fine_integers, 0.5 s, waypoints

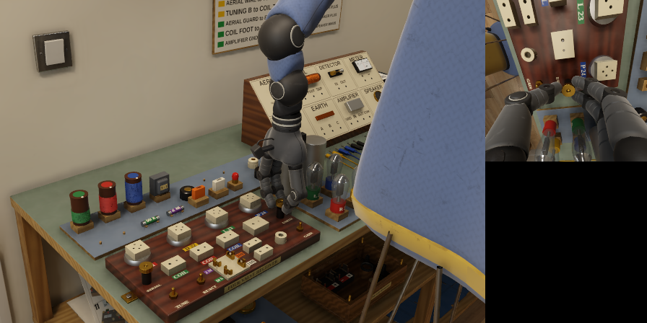R 513 -112 67, -1 -2 -100, 98 -18 -1, 17, tips 0 -19 177, 15 19 179, -15 21 179. Base. Camera -166 665 670, 65 -62 -44, -68 -73 4
51284,-11153,6730,24091,20041,-362,1684,0,-1914,17700,1517,1931,17870,-1517,2108,17850,0,0,0

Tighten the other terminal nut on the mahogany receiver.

51277,-11020,6700,26826,16016,-432,0,0,-1026,17332,1517,1169,17605,-1517,1255,17535,-3,-2,1
